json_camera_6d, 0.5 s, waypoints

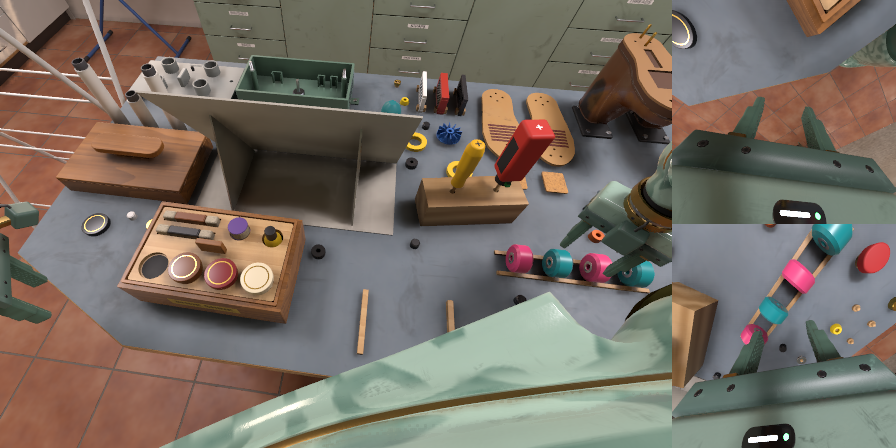R 406 48 514, 3 52 85, 68 61 -40, 60. L -442 108 475, 1 53 85, 51 73 -46, 53. Base. Head -20 59. Camera 571, 0 -52 -86
{"right": {"position": [0.406, 0.048, 0.514], "rotation": [0.729, -0.596, 0.337, 0.684, 0.609, -0.401], "gripper": 0.060}, "left": {"position": [-0.442, 0.108, 0.475], "rotation": [0.863, -0.433, 0.262, 0.506, 0.731, -0.458], "gripper": 0.053}, "base": [0.000, 0.000, 0.000], "head": [-0.351, 1.029]}

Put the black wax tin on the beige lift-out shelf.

{"right": {"position": [0.504, 0.064, 0.513], "rotation": [0.930, -0.340, 0.143, 0.364, 0.783, -0.504], "gripper": 0.060}, "left": {"position": [-0.442, 0.108, 0.475], "rotation": [0.863, -0.432, 0.262, 0.506, 0.731, -0.459], "gripper": 0.053}, "base": [0.000, 0.000, 0.000], "head": [-0.349, 1.029]}
